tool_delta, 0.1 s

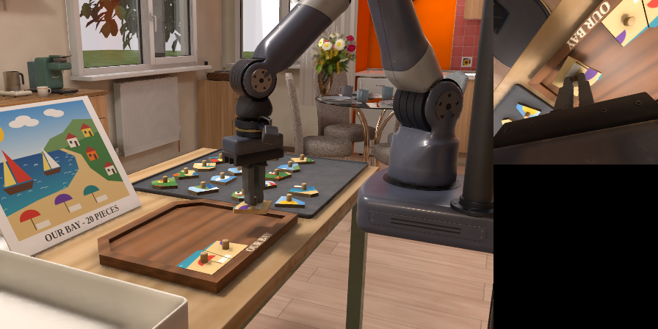R 13 295 918, 1 100 1, -80 2 -60, 11. Base. Camera 376, 0 24 97, 100 0 0

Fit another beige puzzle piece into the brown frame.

R521542509499500521489 B500500500
